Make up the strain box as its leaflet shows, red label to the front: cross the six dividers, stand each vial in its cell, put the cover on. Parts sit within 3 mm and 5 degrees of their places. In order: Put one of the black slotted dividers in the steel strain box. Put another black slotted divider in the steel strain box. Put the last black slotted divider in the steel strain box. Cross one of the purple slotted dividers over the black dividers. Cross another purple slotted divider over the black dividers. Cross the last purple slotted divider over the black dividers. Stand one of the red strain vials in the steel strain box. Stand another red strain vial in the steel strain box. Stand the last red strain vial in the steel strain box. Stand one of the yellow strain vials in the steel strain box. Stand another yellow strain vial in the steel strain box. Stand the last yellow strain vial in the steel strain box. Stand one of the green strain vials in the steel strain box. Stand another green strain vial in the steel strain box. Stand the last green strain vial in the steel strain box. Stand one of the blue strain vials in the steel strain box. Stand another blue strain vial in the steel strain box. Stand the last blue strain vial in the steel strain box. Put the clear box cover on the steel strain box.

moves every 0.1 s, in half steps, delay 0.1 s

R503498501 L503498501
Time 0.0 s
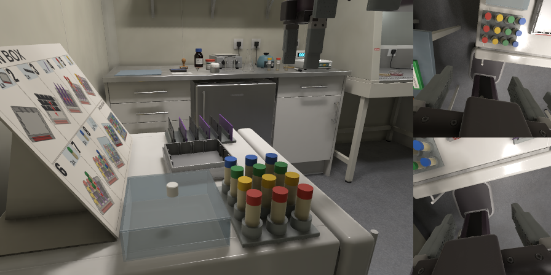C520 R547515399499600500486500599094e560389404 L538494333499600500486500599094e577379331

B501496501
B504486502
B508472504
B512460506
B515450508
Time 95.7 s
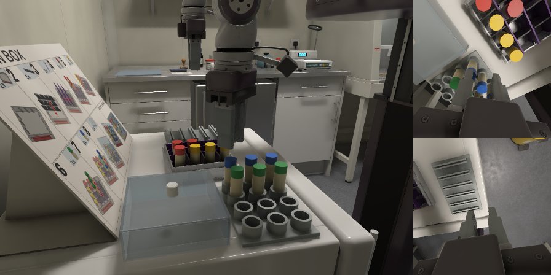C520 R489522454499600500481500598023e524404458 L509546361499600501567500574030e534424364

L507498442497584499500
L506498447497576499500
L506504459500560500500
L506514475500538500500
L504514488498518501500
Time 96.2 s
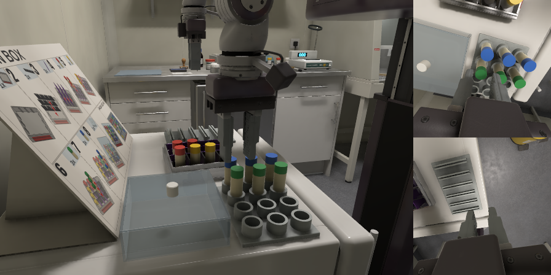C520 R489522454499600500481500598023e524404458 L510547349500600500597500523030e535426356

hold
hold
L501498502500500500500
hold
hold
hold
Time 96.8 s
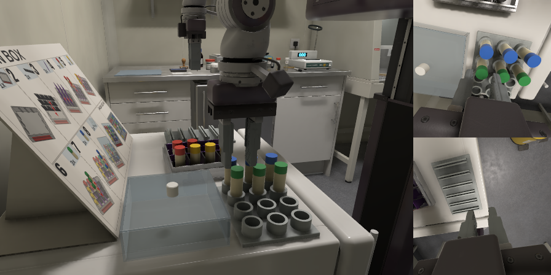C520 R489522454499600500481500598023e524404458 L510548348500600500598500520030e535427355

L501502502
L500508504498500501500
L499516503
L501522502
L501518502
L501510502500500500486
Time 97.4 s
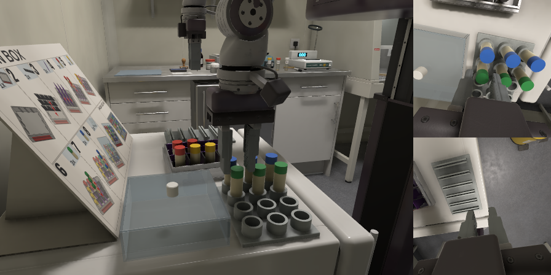C520 R489522454499600500481500598023e524404458 L510552349500600499598501520030e534431356

hold
hold
hold
L502496499
L502482499
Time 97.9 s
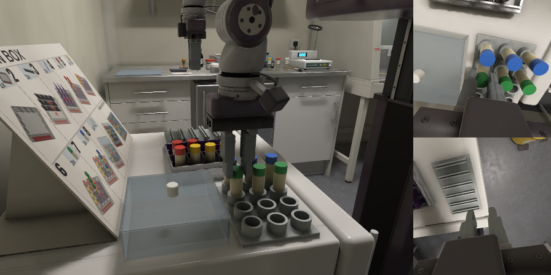C520 R489522454499600500481500598023e524404458 L509553349500600499598501520020e534431356

L502462499
L501434502
L500416504
L493426519
L482448539502498499500
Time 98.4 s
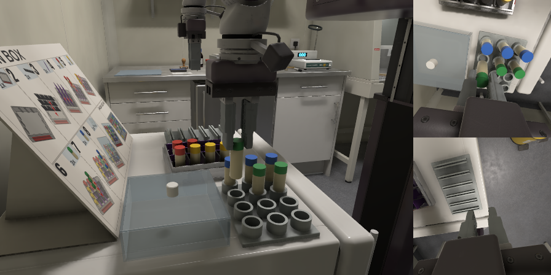C520 R489522454499600500481500598023e524404458 L509538350499600499598501520020e537417358

L465472566
L453492589500496500500
L445502606500496500500
L441504618503496501500
L442504617503496501500
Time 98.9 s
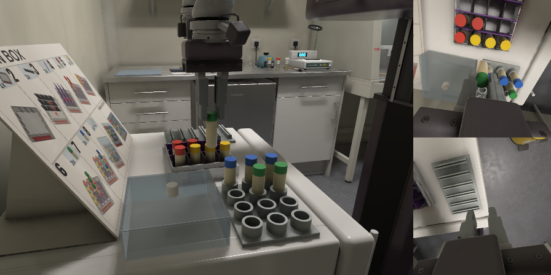C520 R489523454499600500481500598023e524404458 L496535374500600499597500523020e533419375

L447502605501496502500
L462500577501496502500
L476502550
L488504523
L499504505
